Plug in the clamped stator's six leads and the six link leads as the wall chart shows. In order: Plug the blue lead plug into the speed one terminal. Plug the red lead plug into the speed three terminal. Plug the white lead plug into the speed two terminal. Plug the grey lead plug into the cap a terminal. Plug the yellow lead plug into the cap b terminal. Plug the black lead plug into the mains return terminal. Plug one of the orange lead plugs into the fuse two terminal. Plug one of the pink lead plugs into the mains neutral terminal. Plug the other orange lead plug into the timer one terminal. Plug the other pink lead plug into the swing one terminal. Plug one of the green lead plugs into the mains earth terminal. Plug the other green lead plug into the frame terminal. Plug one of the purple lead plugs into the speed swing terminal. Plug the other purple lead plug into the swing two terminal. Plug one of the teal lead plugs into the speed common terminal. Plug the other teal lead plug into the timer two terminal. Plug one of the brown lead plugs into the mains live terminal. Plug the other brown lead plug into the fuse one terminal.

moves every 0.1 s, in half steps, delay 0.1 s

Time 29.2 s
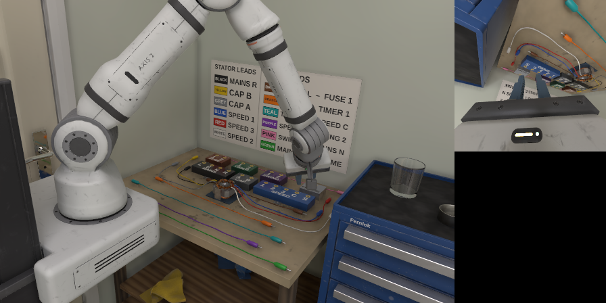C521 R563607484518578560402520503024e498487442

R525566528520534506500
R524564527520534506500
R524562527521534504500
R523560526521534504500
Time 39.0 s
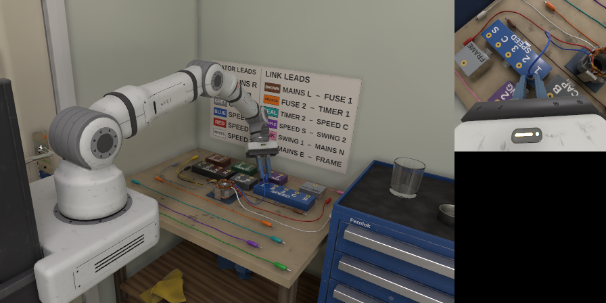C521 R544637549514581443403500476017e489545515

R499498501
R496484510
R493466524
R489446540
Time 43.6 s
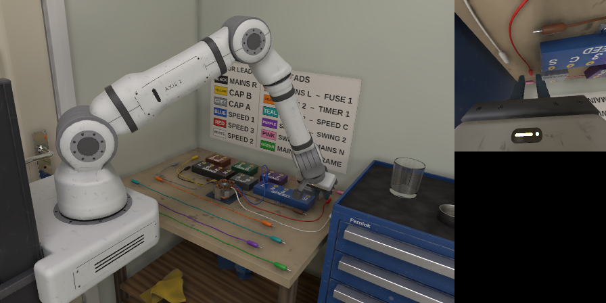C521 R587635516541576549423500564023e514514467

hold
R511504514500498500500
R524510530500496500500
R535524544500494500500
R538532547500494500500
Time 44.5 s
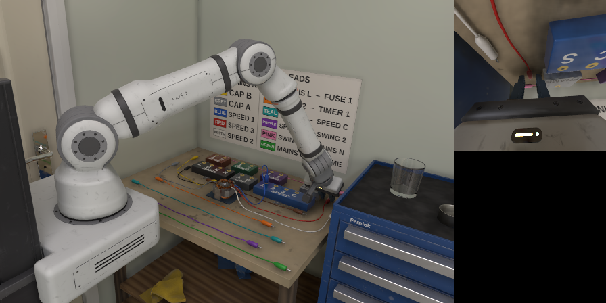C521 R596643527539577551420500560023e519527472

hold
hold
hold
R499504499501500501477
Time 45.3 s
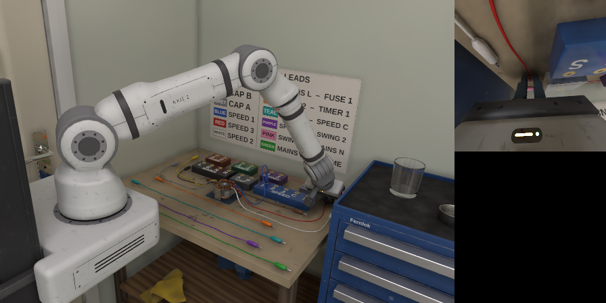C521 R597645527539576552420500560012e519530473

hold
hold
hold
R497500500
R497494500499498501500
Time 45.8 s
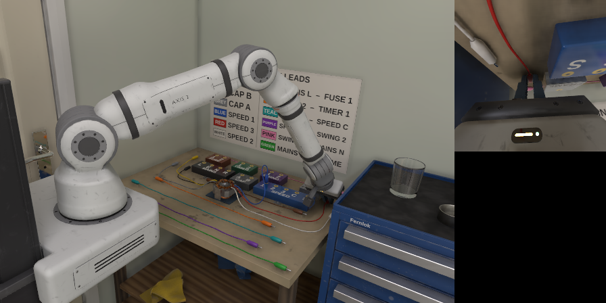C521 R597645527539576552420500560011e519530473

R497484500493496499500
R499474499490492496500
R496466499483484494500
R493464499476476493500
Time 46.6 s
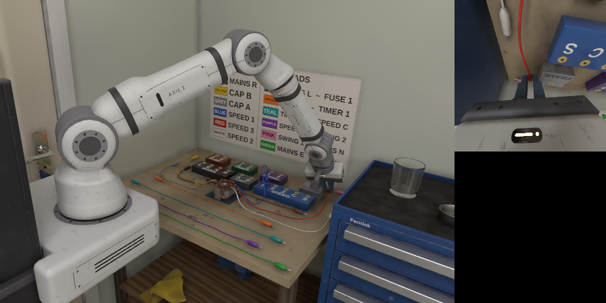C521 R595636527535583543411516543011e515520474

R482468501472474491500
R482468501472474491500
R479470501472474489500
R477470503472474489500
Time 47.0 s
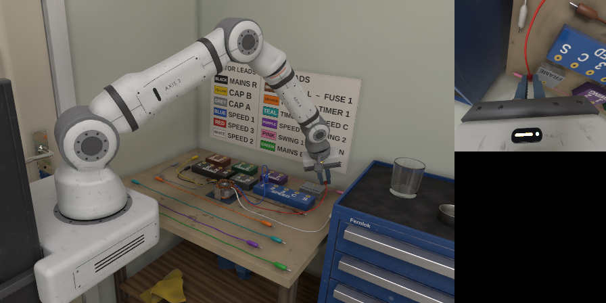C521 R591628527534589531406529520011e510514477

R473472504470474490500
R473474504470474490500
R472478506472474491500
R470480507472474491500
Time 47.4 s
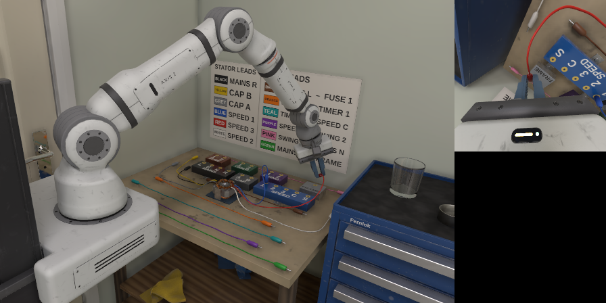C521 R585622528537591517408539492011e504509480

R467484507472474491500
R467486507472474489500
R469486508472474489500
R466490508472474491500
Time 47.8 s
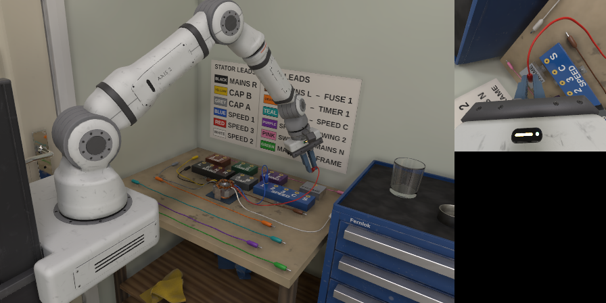C521 R579618530541591506415541467011e498505484

R465494510472476491500
R465496510472476491500
R465498510470474490500
R467502510472474489500
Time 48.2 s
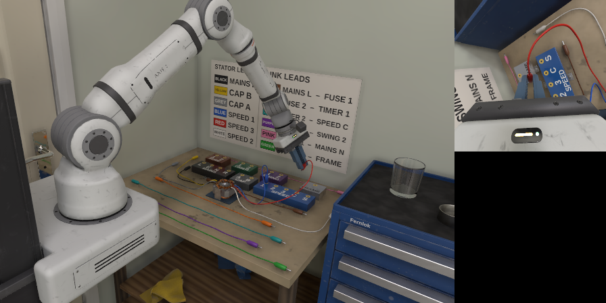C521 R571617532547588495426537444011e492503489

R467508510473474490500
R469510508472476491500
R470514507472476491500
R475518508473474490500
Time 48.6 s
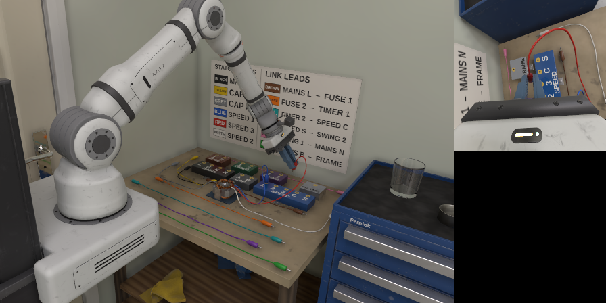C521 R565618534555583488439529426011e488504494

R477524508473474490500
R482528504472474491500
R490524504472474491500
R496520501473476490500
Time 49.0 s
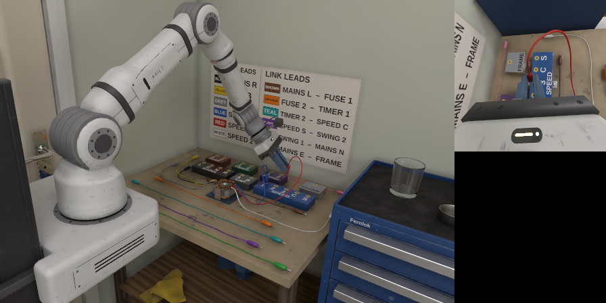C521 R560622535563576482456516412011e485508500

R500514500480482491500
R500510500486488494500
hold
R500500500497498500500
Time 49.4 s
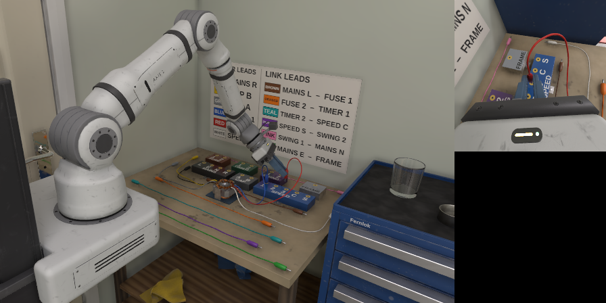C521 R559626536571568480472501404011e484512504

R499500499500498500500
hold
hold
R500498500
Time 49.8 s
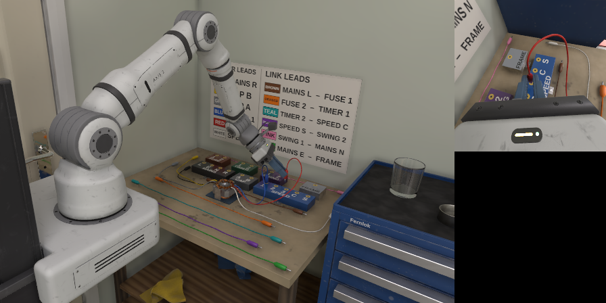C521 R559627536571567481473500404011e484512504

hold
R501506499499500499500
R501518499499500496500
R501526499499500496500
R501522499
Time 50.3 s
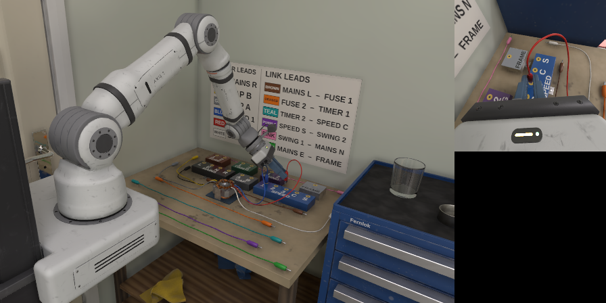C521 R559629536572566480473500404011e485514505

R504514499
R507510499
R508510497
R508508497
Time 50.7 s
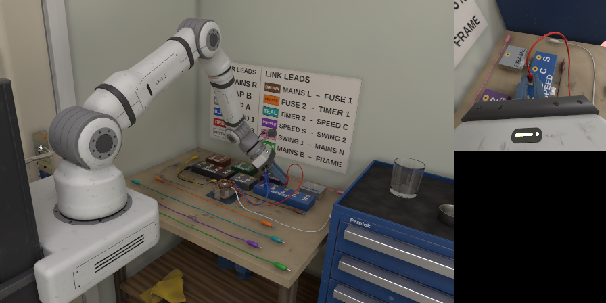C521 R560632535573566480473500404011e486517506

R506508497
R501510499
R499516499
R499526499
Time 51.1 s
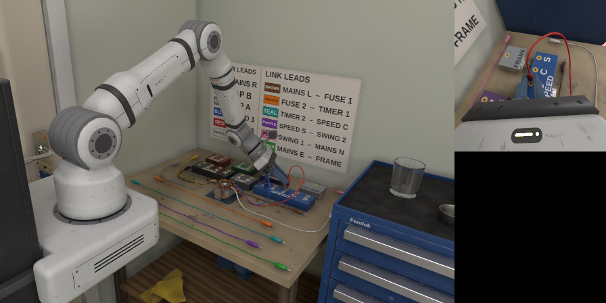C521 R561633535573565480473500404011e487518506

R499534499500500503500
R499544499
R500548500
hold
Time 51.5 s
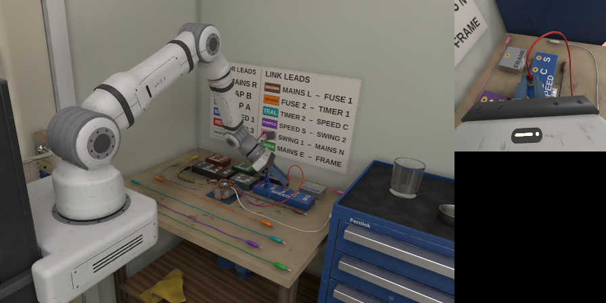C521 R561633535575562479473501404012e487520507

R504512499
R501502499
R501498499
R501494499
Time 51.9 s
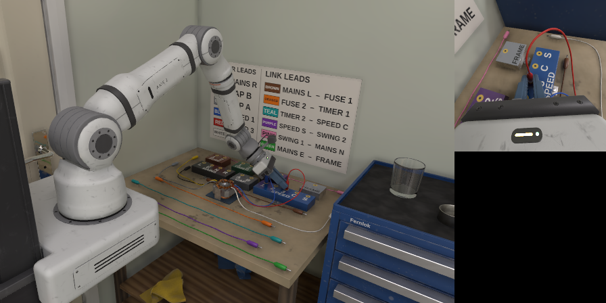C521 R561637535573565480473500404011e487521507

R501492499
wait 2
R501494499
R501498499499500499512
hold
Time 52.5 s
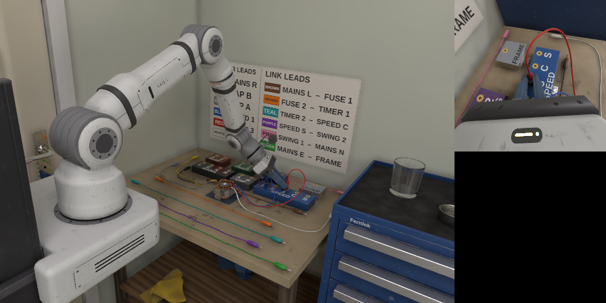C521 R561637535573566480473500404011e488521507

hold
hold
R496498501
R484486504
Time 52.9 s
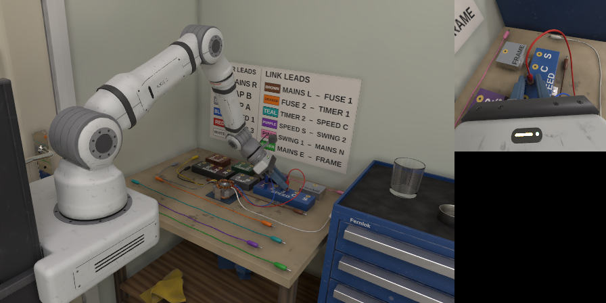C521 R561637535573565480474500404023e488521507

R470472507
R450456513
R442450515501502501500
R453456513503504506500
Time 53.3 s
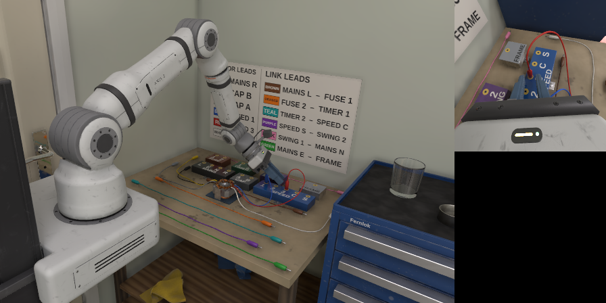C521 R555632537573565480474500404023e483516507

R476466504501506513500
R487468499503510523500
R487466496507514530500
R487462493511516534500
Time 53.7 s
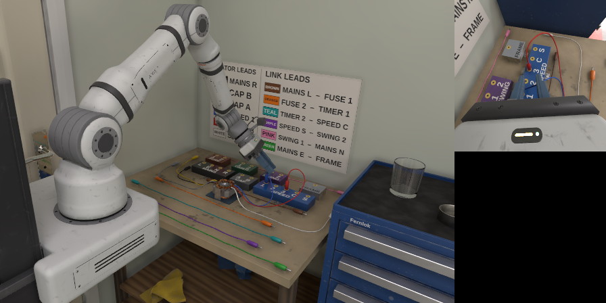C521 R548623538566572478469499405023e478507504

R489462489514516534500
R494462486515516533500
R496464484517516531500
R501468482520518528500
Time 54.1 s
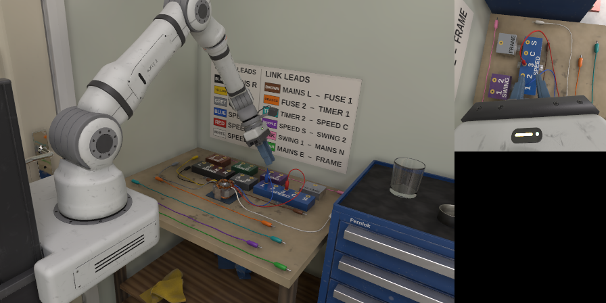C521 R546615536544588480459499409023e480499496

R506470477523520526500
R511474475524522524500
R514478472524522521500
R518484470524524518500
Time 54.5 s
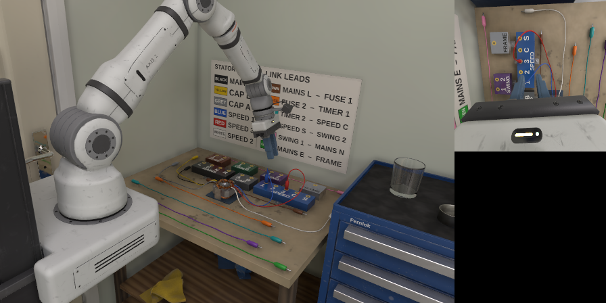C521 R547609532524597490446505416023e483493486

R521488470524526516500
R524490470525528511500
R524494470524528510500
R526500469521530507500
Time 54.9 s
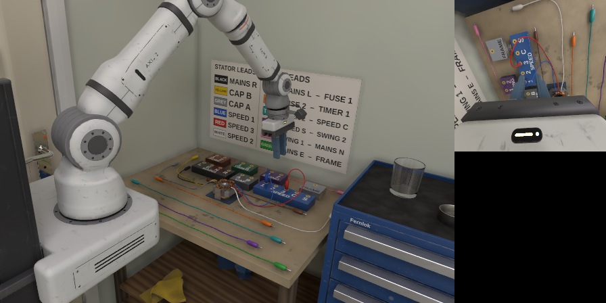C521 R551606526512599505431512429023e487490478

R528502469520532506500
R530504470518534504500
R530506470517536506500
R530510470514536506500
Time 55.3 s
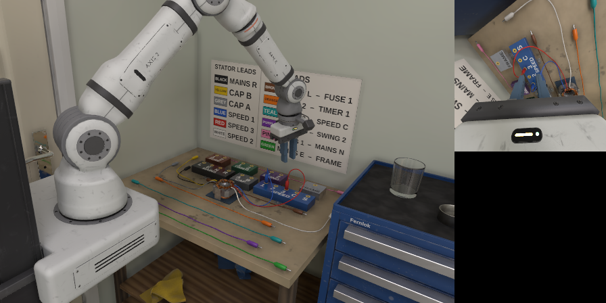C521 R557606520510598516417517446023e491490471

R528514472514536506500
R530516473514534506500
R530518473513534507500
R528520475513536507500
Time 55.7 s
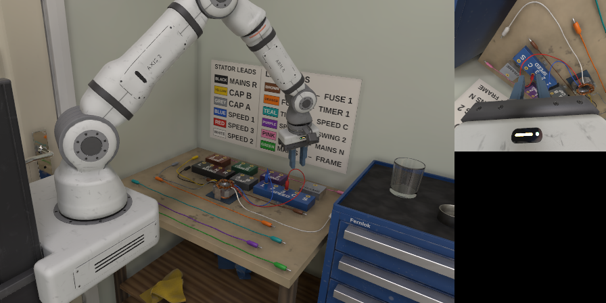C521 R564609513511596525405518475023e495491467

R527520476516536507500
R527522476517534509500
R530524479518532507500
R530528482520532506500
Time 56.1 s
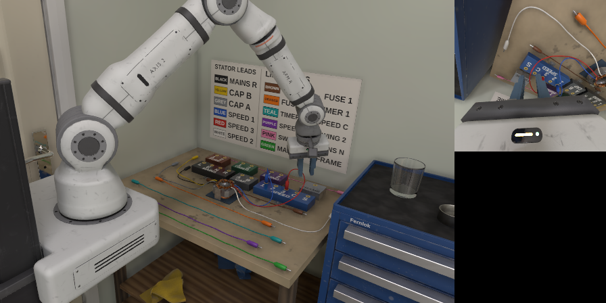C521 R569613508513594532401514499023e501494463

R526528483521532504500
R526528486523530500500
R526530486523530497500
R527532487523530494500
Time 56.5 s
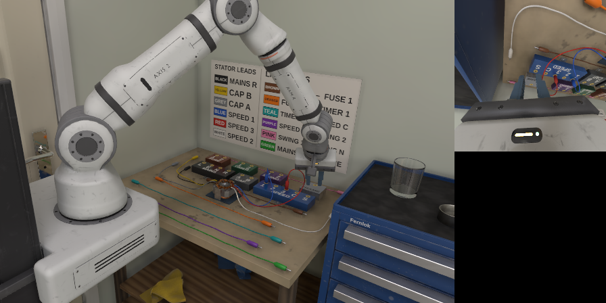C521 R576619504519588543404508527023e506499459

R527532487523530492500
R528532489523532489500
R527534490523532486500
R527532490520530483500
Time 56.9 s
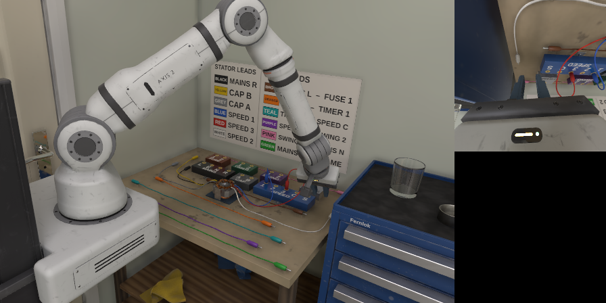C521 R581626502532580551411506546023e511504457

R527532490517530480500
R523526492513530479500
R520520494510530479500
R514514494507524482500
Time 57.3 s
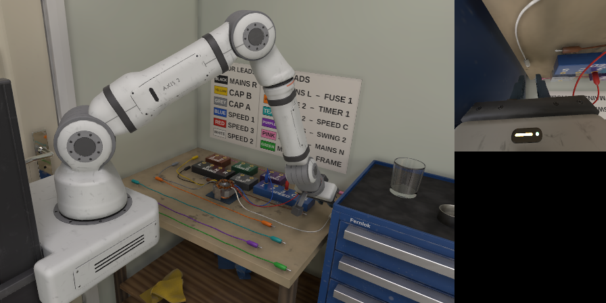C521 R587633499555566551427509567023e516511458

R509508494504518487500
R504502496
R501500499
hold
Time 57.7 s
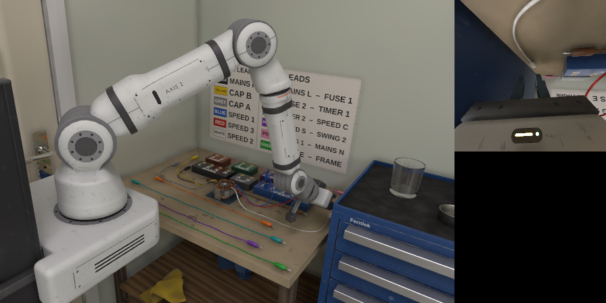C521 R589635498567559545437513577023e517515462

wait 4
R499500499
hold
hold
R500500500
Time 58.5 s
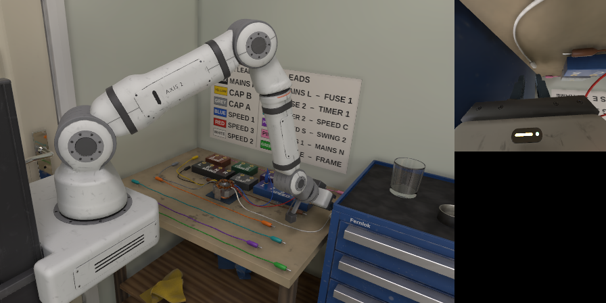C521 R589636498567559545437513577023e517515462

hold
R504502504
R510508513500500497500
R513518518
R515528521
R514532517500498500500
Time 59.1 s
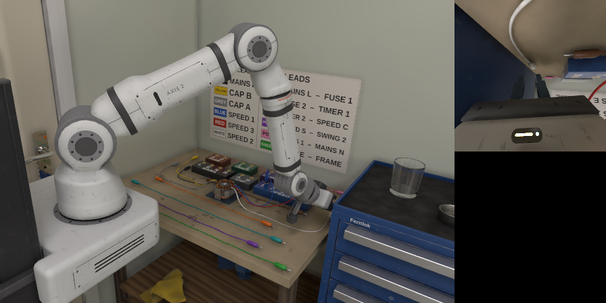C521 R590637500568558545437514577023e518518463

R507530510
R503524503
R501516501
R500508500
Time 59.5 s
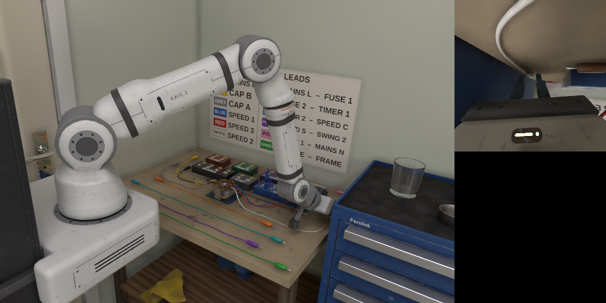C521 R593644503567558546437514576023e520524465

hold
hold
R500504500500500500477
hold
hold
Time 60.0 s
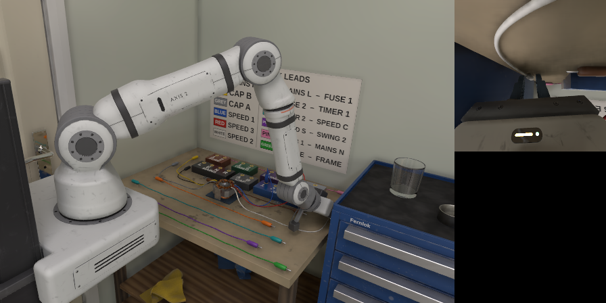C521 R593644503568558546437514576023e520525465

hold
hold
hold
hold
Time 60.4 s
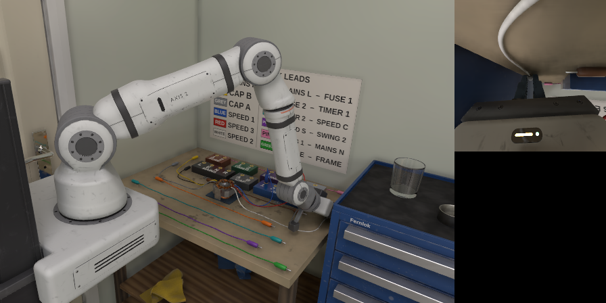C521 R592645503568557546436514576011e521525465

hold
R501498499
R500494500
R497484503
R493476504
R493470504
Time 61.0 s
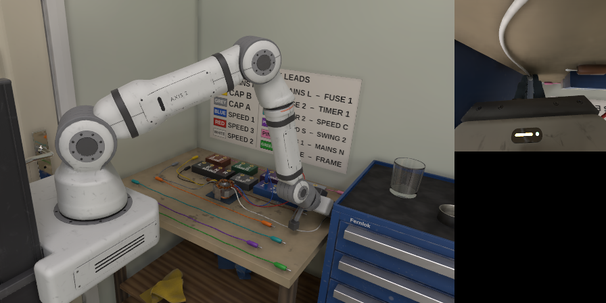C521 R592643503568558546437514576011e520524465

R493468504
R491466506500498500500
R489466508500494500500
R486466511501484504500
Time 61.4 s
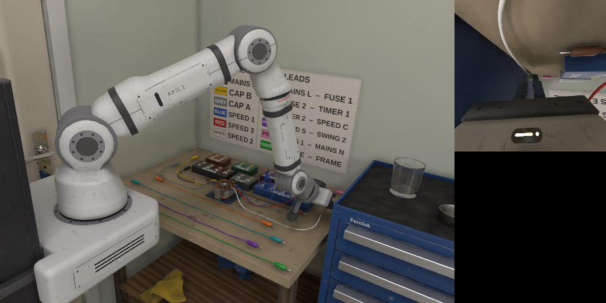C521 R591637504567558546436514576011e517518465

R486466514501474507500
R484468513499468510500
R483470514497464511500
R480470514497462511500
